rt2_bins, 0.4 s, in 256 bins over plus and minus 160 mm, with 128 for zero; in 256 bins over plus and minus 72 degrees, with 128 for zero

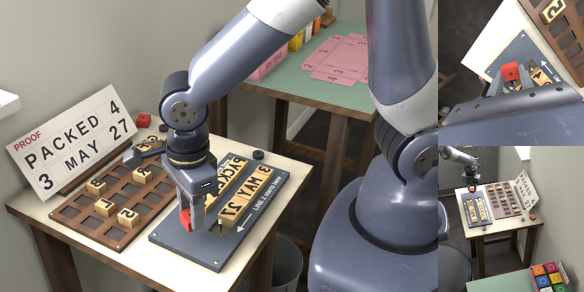R 367 194 73, 0 0 -100, 88 -48 0, 33. Base. Camera 37 655 607, 42 -71 -57, -86 -50 -1

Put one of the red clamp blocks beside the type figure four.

0 139 110 132 128 128 153 197 128 128 128
